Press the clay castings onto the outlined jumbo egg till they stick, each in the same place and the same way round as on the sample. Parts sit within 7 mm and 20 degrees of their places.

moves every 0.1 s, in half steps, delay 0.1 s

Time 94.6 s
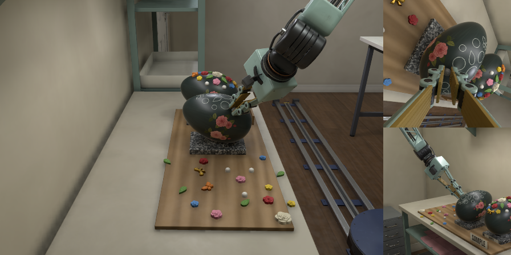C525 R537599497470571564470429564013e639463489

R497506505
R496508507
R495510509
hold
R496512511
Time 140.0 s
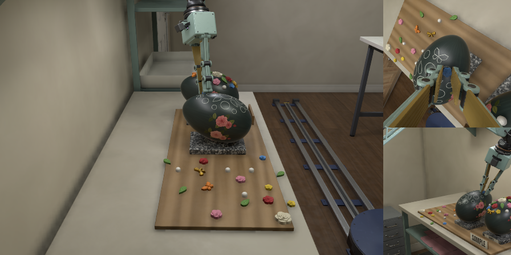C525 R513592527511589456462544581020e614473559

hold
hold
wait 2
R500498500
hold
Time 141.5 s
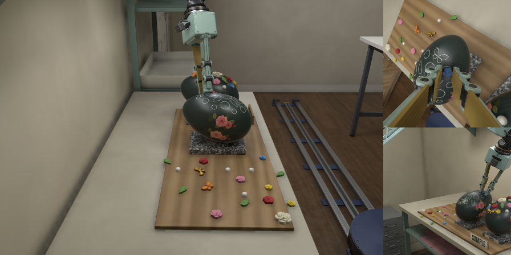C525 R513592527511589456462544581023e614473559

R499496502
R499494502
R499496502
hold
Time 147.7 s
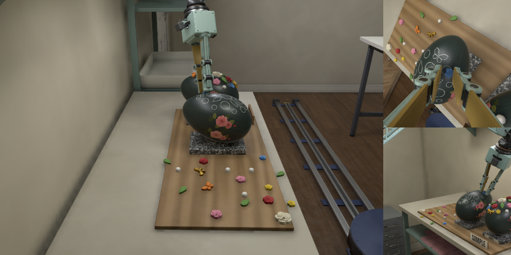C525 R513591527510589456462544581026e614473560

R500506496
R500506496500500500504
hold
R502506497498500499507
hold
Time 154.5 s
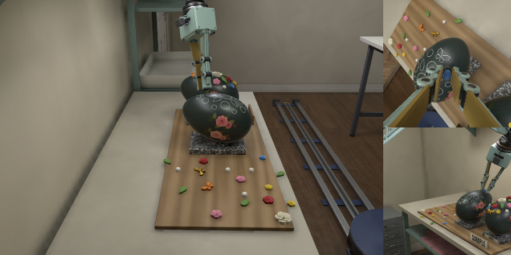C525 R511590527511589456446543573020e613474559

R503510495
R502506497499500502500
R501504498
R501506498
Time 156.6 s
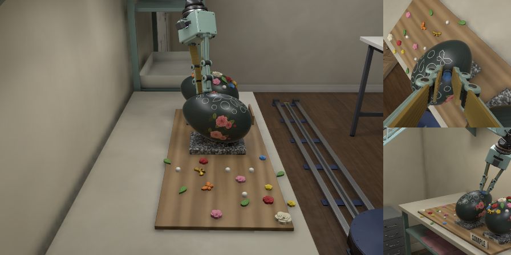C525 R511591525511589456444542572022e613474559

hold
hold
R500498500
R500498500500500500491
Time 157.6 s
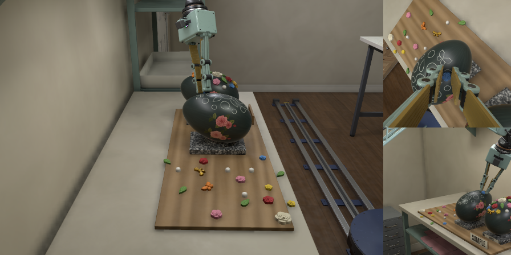C525 R511591526511589456445542572019e613474559

hold
hold
R497498498
R493498496
hold
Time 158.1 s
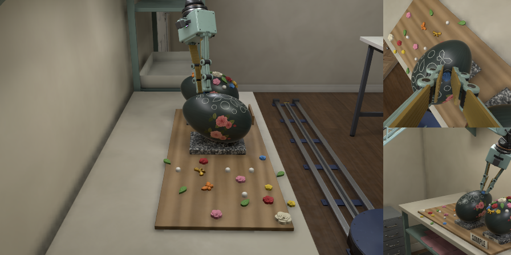C525 R511590525511589456445542572019e613475559

R497500498
R499500497
R501504498
R501506498
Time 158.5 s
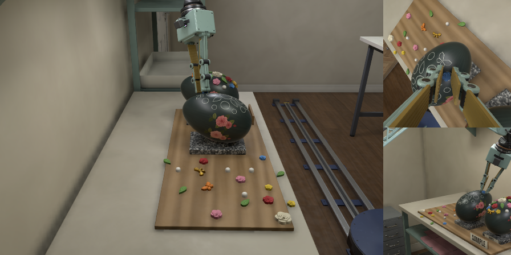C525 R510590525511589456445542572019e612475558

R501508498
hold
hold
hold
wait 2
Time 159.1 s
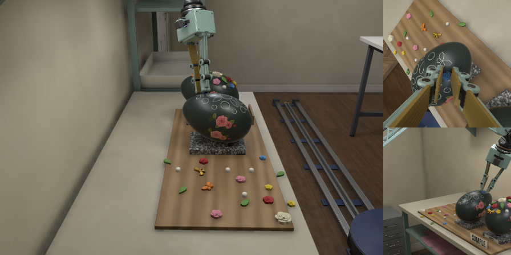C525 R510590525511589456445542572019e612475558

R500500500
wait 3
R500502500500500500510
R501506498500500500506
hold
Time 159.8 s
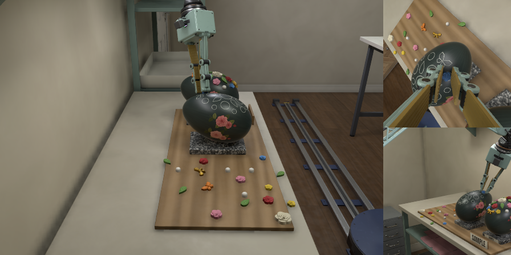C525 R510590525511589456444542572019e612475558

R501508498
hold
R500498500
hold
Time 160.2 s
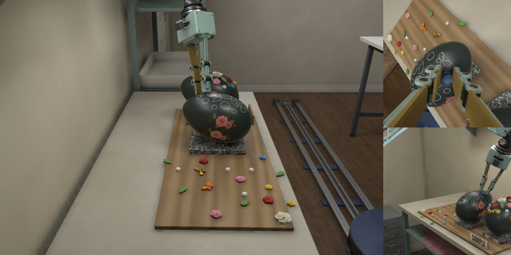C525 R510592524511589456444542572025e612475558

hold
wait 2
R500500500500500500492
hold
hold
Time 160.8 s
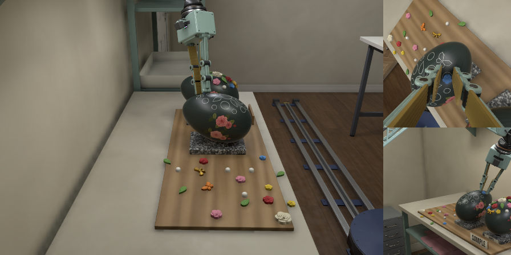C525 R510591524511589456444542572020e612475558

hold
hold
R500500500500500500495
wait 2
R498484508
R497466512
R497448501503500499500
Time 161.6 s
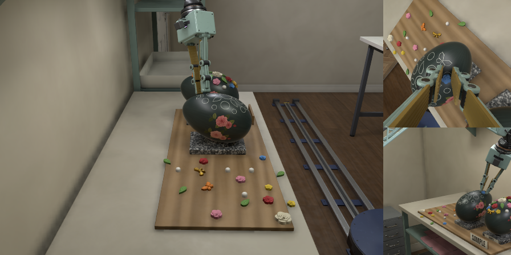C525 R510589525511589456445542572020e613474559

R498446476506500501500
R503466435511500502500
R510490404514500504500
R510510388516500505500
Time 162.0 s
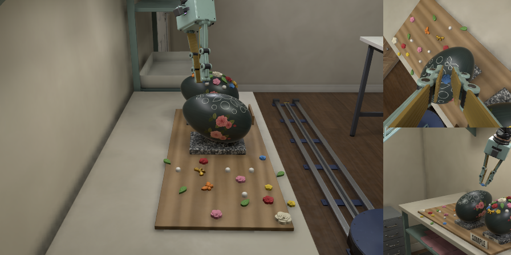C525 R510580517509591460444538574020e616470550

R512516389519498504500
R512522391519500507500
R513526390519500507500
R514528392519500507500
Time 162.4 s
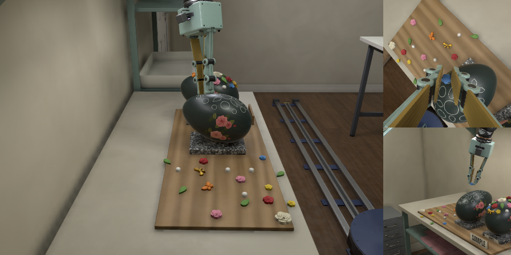C525 R513584493507596473443526578020e619469531

R511536393519500507500
R512542396519500507500
R512544396519500507500
R510546399518500506500
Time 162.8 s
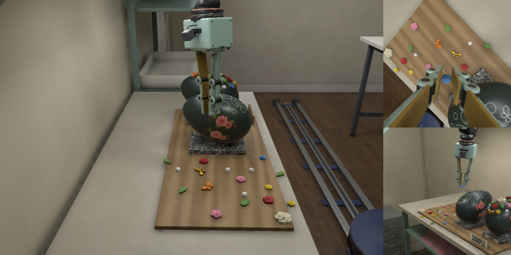C525 R515592470503599488442512581020e620474511

R512554403515500506500
R509560408510500506500
R511566414507500504500
R509574422
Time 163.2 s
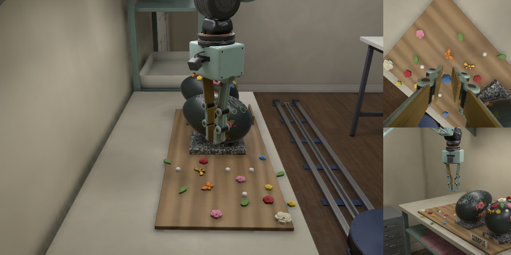C525 R517604449500600499442501582020e619485494

R508584431
R505588447
R504590461
R501580478
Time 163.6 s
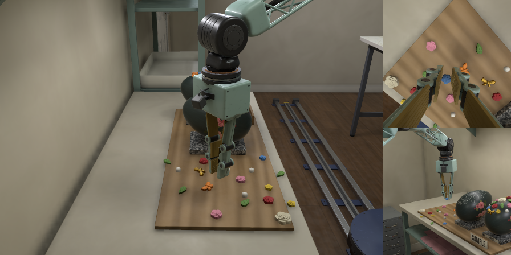C525 R519622436501600501442500582020e616498485

R500566493
R500546500
R502532501
R502514501
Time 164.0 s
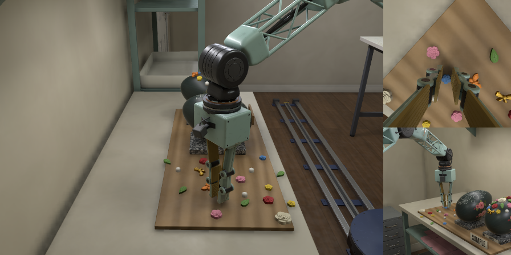C525 R519635434500600500442500582020e614503484

R499504502500500500513
hold
hold
hold
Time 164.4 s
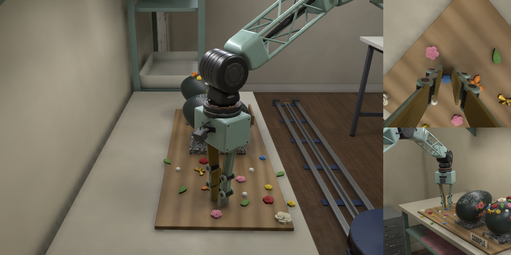C525 R519636434500600500442500582032e614503484

hold
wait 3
R500480500
R502462501500502500500
R505458503500514500500
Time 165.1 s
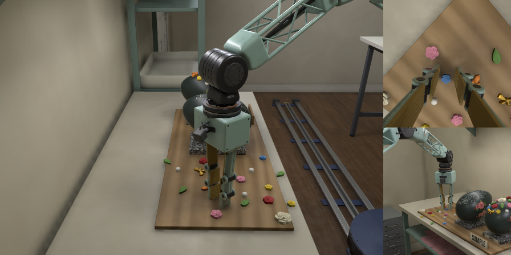C525 R519634434500600500442500582033e615501485

R509472508500528500504
R513482510500536500500
R515484511500536500500
R508502507501524498500
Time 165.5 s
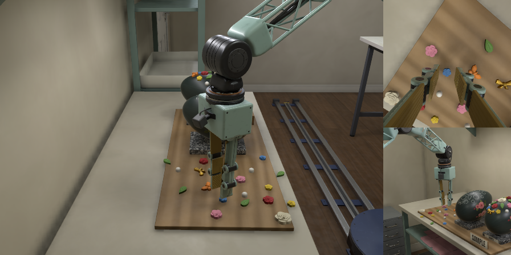C525 R521627436499600499461500592037e618494486

R503520502501510498500
R500518500
hold
R500500500500500500500
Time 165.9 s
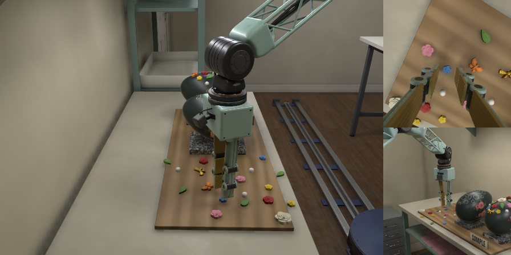C525 R522630436500600500468500595037e617496486

hold
R500502500500500500494
R500510500
R498522499500498500500
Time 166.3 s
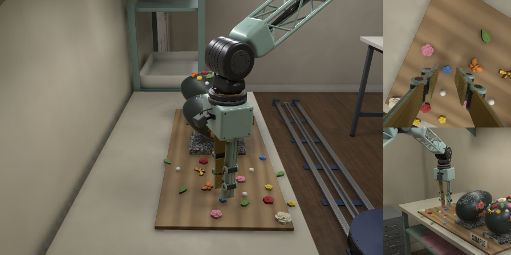C525 R522630436500600500468500595032e617496486

R499528497
R501522498
R500514500
R499510502
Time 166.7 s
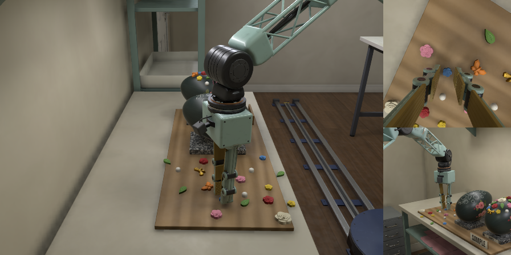C525 R522635436500600500467500595031e616499485

hold
R500500500500500500486
hold
hold
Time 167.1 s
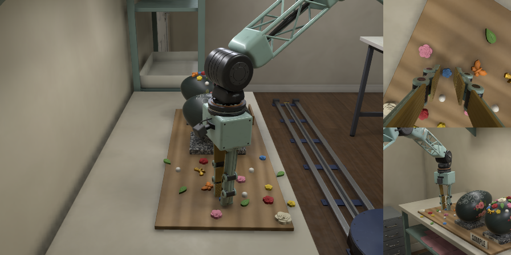C525 R522636436500600500467500595029e616499485

hold
R500498500500500500494
R500482500
R501460503
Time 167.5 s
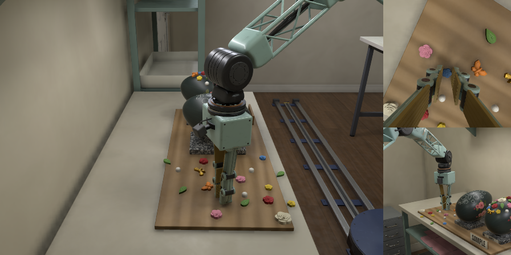C525 R522636436500600500467500595020e616499485

R499434513498500499500
R496418530497502498500
R492412553493502496500
R491416571489502496500
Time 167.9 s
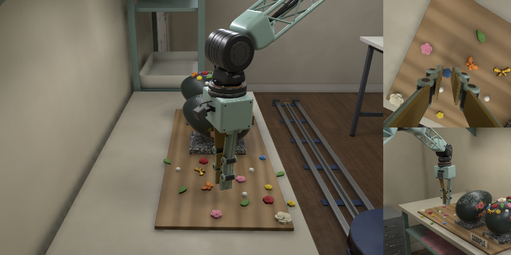C525 R521621440500600498468502595020e619487492

R489422582487502495500
R488426588487504495500
R486432591488504493500
R489436595486504492500
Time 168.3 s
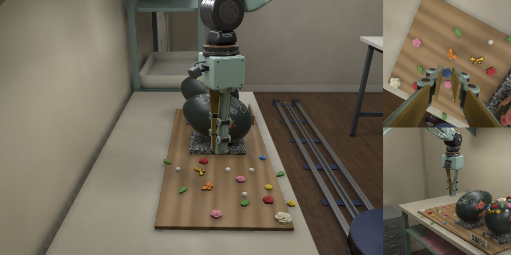C525 R519604458501599488470512595020e620475509

R488440597485504494500
R487444599485504494500
R487448601483504493500
R486454603484502491500
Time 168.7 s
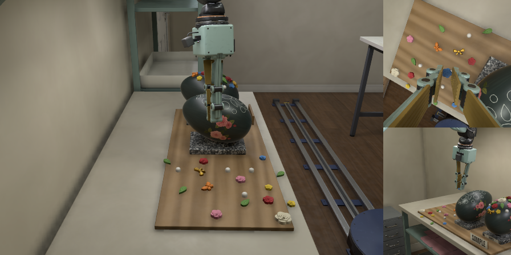C525 R517591479504597477474523594020e621468526

R487458606485502494500
R486462608485504494500
R487468610485504494500
R485476609488502493500
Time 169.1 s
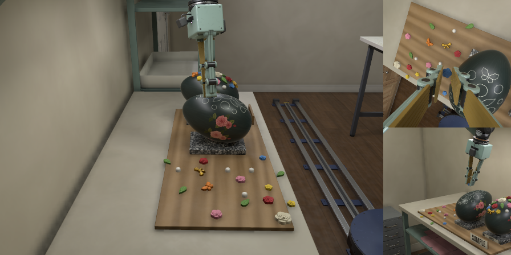C525 R514582502507594465477535591020e619466544

R486488608490502494500
R487502601491502495500
R492524577493502496500
R496540546
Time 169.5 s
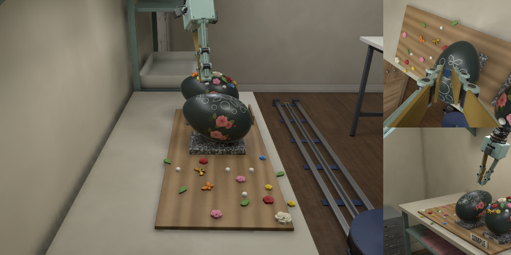C525 R511580525510590458480544588020e615471559

R500540516500500500500
R504528498
R502516492
hold
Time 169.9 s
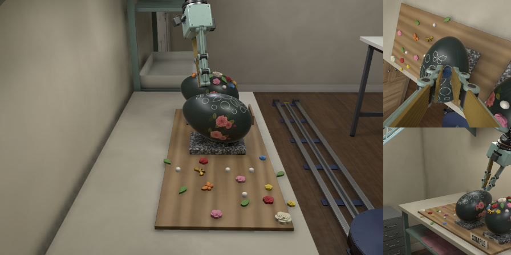C525 R512588528511589456481545587020e614473560

R500500500
hold
hold
R500506496498502499500
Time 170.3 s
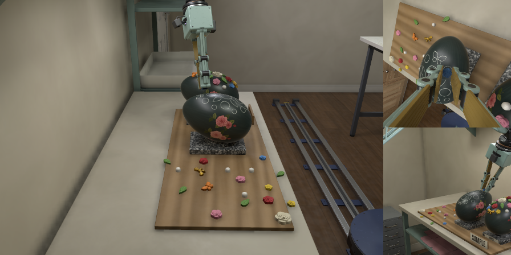C525 R512588528511589457481545587020e614473560

R501514494
R502516492
R501512494
R500508496
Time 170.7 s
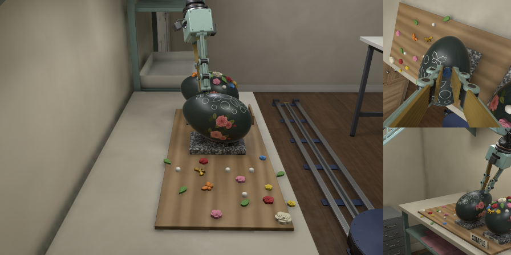C525 R512591526511589456482545587020e613474559

R502506497
R502506497
R501504498
R501506498501500498500
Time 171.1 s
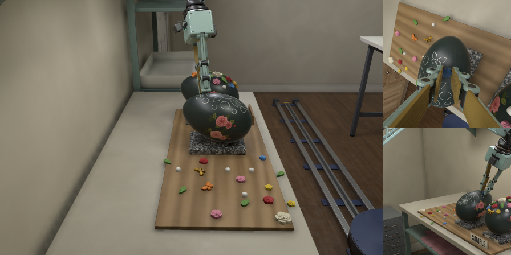C525 R512591526510589456482545587020e613474559

R502508497
hold
hold
hold
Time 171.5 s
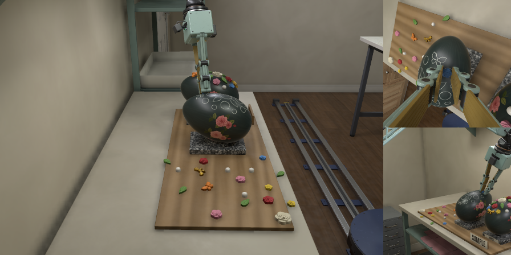C525 R512591526511589456482545587020e613474559

hold
hold
R500500500500500500500
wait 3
R500502500500500500510
R501504498500500500504
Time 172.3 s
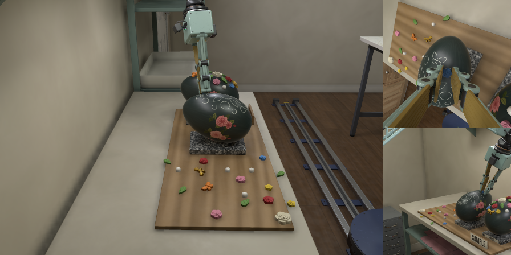C525 R512591526511589456482545587020e613474559

R501506498
R499506497
hold
R500500500
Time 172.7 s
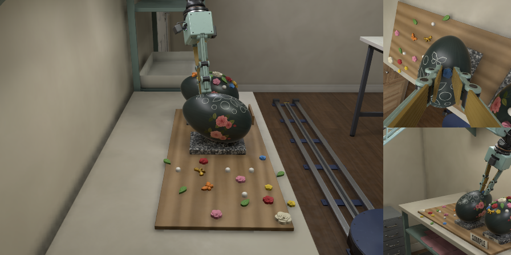C525 R512592526511589456482545587024e613474559

R499498502
R499496502
R499494502
hold
R501498503
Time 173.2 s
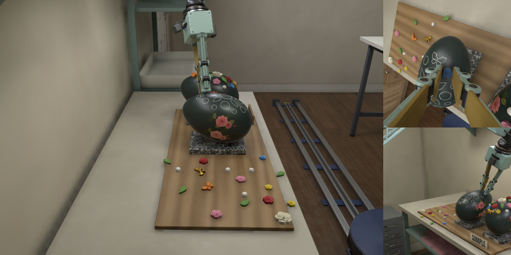C525 R512591526511589456482545587024e613474559

hold
R500500500
hold
hold
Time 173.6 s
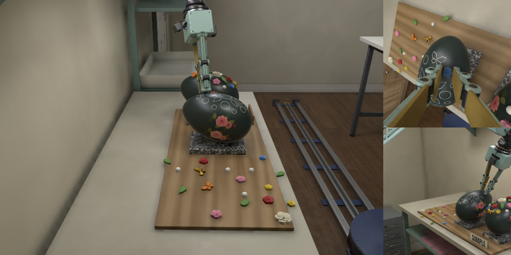C525 R512591526511589456482545587024e613474559

hold
hold
R500500500500500500496
hold
R500498500
